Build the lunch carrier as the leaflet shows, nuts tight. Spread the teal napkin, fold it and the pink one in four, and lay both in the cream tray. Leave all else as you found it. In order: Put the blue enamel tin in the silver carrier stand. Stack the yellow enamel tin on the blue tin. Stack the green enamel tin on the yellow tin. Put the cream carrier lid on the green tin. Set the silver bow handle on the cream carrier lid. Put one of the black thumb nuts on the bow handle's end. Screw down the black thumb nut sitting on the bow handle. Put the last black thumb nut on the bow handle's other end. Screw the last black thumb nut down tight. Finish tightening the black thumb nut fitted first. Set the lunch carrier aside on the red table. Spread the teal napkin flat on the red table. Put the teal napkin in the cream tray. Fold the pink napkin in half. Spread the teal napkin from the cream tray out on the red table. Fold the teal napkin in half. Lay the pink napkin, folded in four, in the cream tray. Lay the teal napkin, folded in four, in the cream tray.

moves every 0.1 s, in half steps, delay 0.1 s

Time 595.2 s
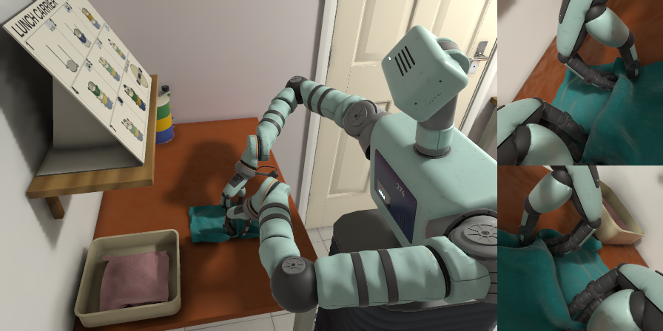C536 R486686450500600499420499441011t513524605i518550607m503547605e539624527 L490686427499600501594501466015t512475605i518445605m503452606e518630344

Rt500507500m500494500 Lt500493499
Rt500507499i500499499m500494499 Lt500498499m500501499
Rt500507500m500494500 Lt501495498i500503499m500503499
R500504500t500507499 Lt501492498i500505499m500505499
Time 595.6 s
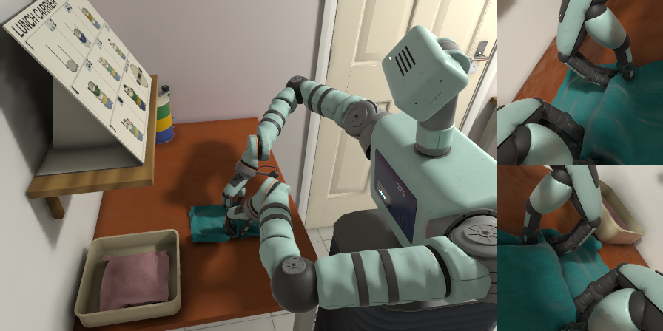C536 R487686450500600500420500441002t513530605i518547605m503541606e539624527 L490686427499600501594501466011t513472604i518445605m503451605e518630344

Rt501506498i500497499m500498499 Lt501492498
Rt501512496i500493498m501496497
Rt501512496i499492498
Rm501495498 Lt500495498i500502499
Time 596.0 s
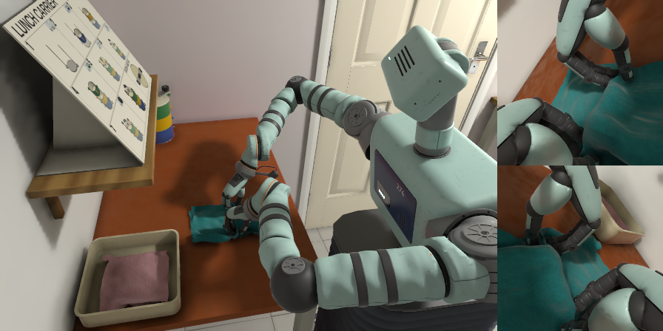C536 R486686450500600500420500441000t513531605i518546605m503541606e539624527 L490686427499600501594501466004t514468604i518449604m503454605e518630344

hold
Lm500503499
hold
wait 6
R502488500 L501484496
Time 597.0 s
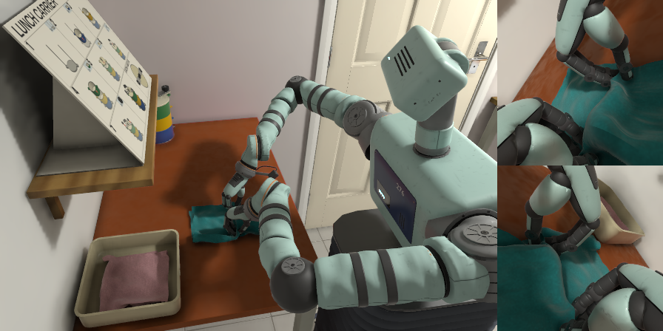C536 R486686450500600500420499441000t513531605i517545605m504541606e539624527 L490687427499600501594501466001t514466603i518451604m503455604e518631344

R502472500 L501468496e494474499
R502458500 L502456498
R504452499 L504450499
R504454499 L504454498
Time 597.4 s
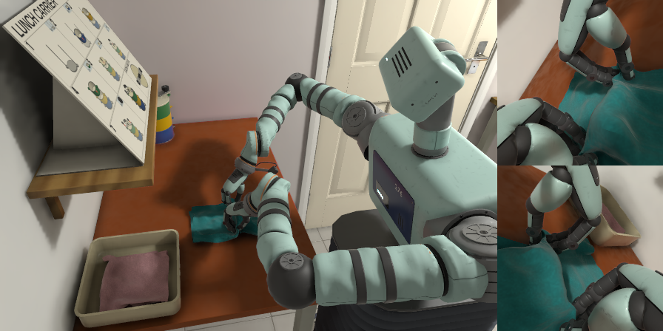C536 R486681450500600500419500441000t513531605i517545605m504541606e540620527 L490681426499600500594501466000t514466602i518450604m503456604e517626344

R502464498 L504464498
R500480498i500494498 L502480498
R502492498
hold
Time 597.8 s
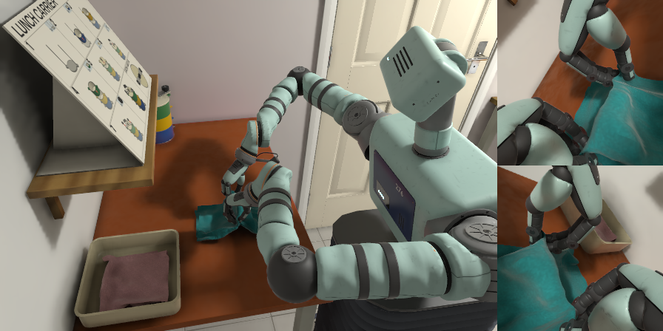C536 R486674450500600500420500441000t513531605i517545605m504541606e540616528 L490674426499600500594501466000t514466602i518450604m503456604e517622343

L502496500
R502494500500500502500 L502494500
R502482498499500504500 L501482496499498504500
R499466496499500506500 L501466494499498506500
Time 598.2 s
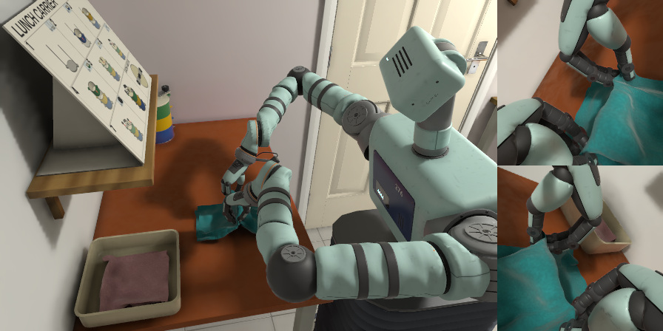C536 R486674450499600500420499441000t513531605i517545605m504541606e541615528 L490674427499600500594501466000t514466602i518450604m503456604e517621344

R497450494499498510500 L499448494499500508500
R497438492500498512500 L497438492497500510500
R497434492498498512500 L497434492498498512500
R495434491498498512500 L497434492498498512500
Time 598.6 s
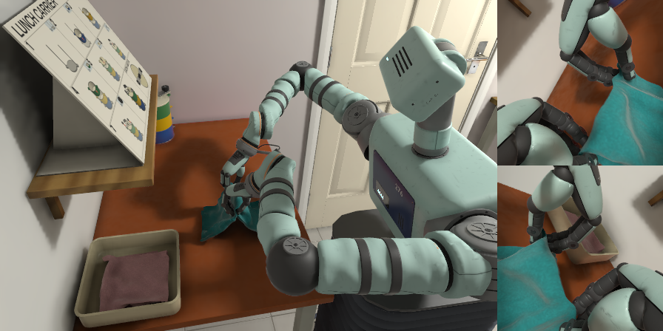C536 R485664449492600499420493440000t513531605i517545605m504541606e542611528 L489664425493600499594506467000t514466602i518450604m503456604e516615343

R491436489500500512500 L491436489498498512500
R486436486500500512500 L484436484498498512500
R479438478498498512500 L479438478498498512500
R472442473498498512500 L474442473498498512500
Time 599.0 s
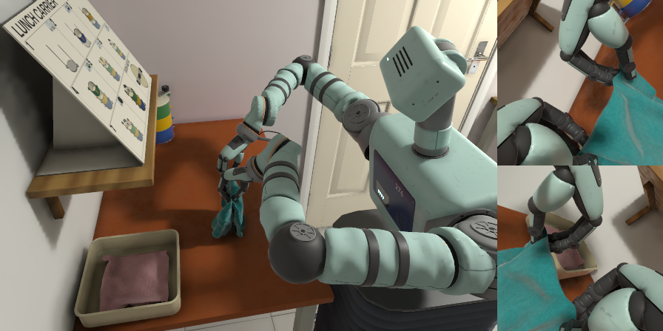C536 R483650447483599497422485440000t513531605i517545605m504541606e542606528 L486650423483599497594515468000t514466602i518450604m503456604e517606342

R471450463498498516500e463504480 L471450463498498516500
R472458453497498521500e457514475 L472458453497498521500
R475468443497498525500 L477470443497498523500
R478478436495500527500 L480480436497500525500
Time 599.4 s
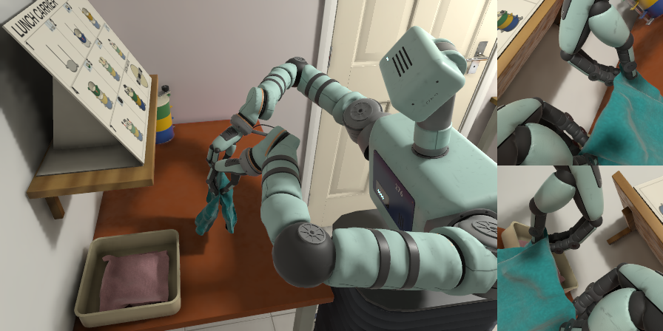C536 R476639439472596495425475439000t513531605i517545605m504541606e535608524 L479639416472596494592525469000t514466602i518450604m503456604e518601335

R479484432495500527500 L481484434495500527500
R479486432495498527500 L481484434495498527500
R479486434496498529500 L481486434495498527500
R479486434496498529500 L481488434495498527500
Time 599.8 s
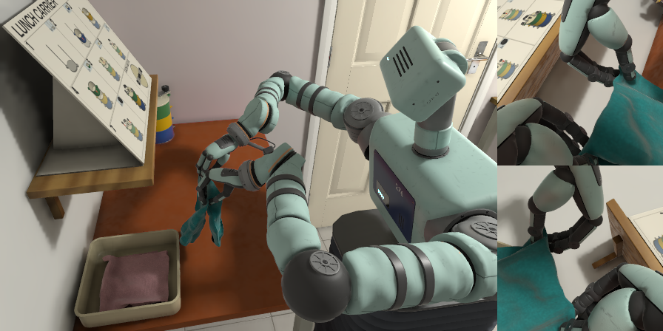C536 R470636425454588492432459439000t513531605i517546605m504541607e523616515 L474635401454588492585542468000t514465602i518450604m503456604e521602323

R476486437497498527500 L478486438497498527500e519508447
R473488443497500525500 L475488443497498525500
R468492456497500521500 L470492455497500521500
R464496468496498519500 L464496468496500517500
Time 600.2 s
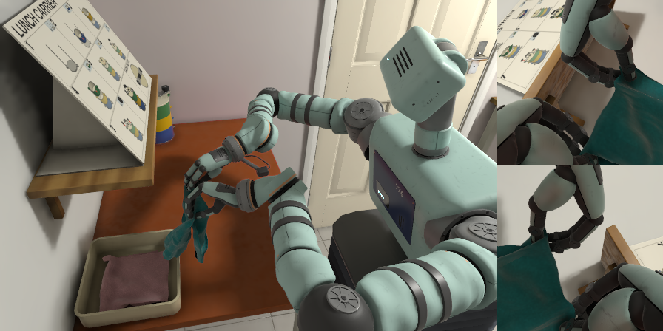C536 R464633413439579489441446440000t513531605i517546605m504541607e514625503 L469633389439578489577555468000t514465602i518450604m503456604e525604311

R461496481498500516500 L461496479498498514500
R462496487498500512500 L462498487498498512500
R462498489497500510500 L462498489498500512500e498504502
R464498488498500512500 L464498488497500510500
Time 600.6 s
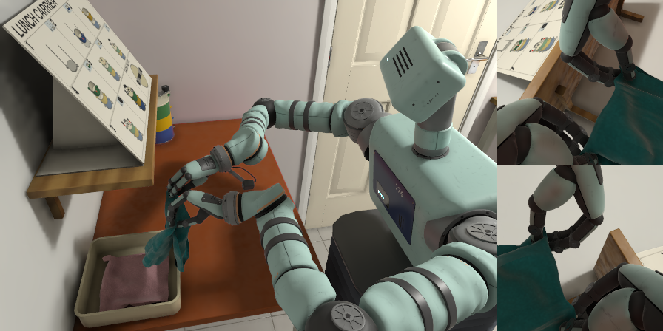C536 R454632406429570487449437441000t513531605i517546605m504541607e511630497 L459632382429569486569564467000t514465602i518450604m503456604e526607308

R468498490497500510500e494506487 L468496488499500510500
R475498491499500508500 L475498491499500508500
R487496496 L487496496
hold
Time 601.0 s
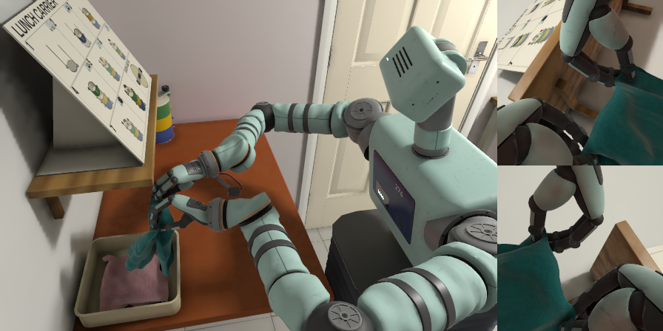C536 R446632403425564486454433442000t513531605i517546605m504541607e510631494 L451632380425564485565568466000t514465602i518450604m503456604e526607309

L504496499
hold
hold
hold
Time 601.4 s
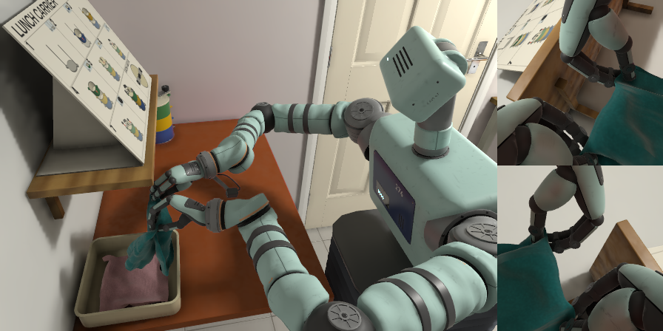C536 R446632403424564486454433442000t513531605i517546605m504541607e510631494 L451632380424564485564569466000t514465602i518450604m503456604e526608309

hold
hold
hold
hold
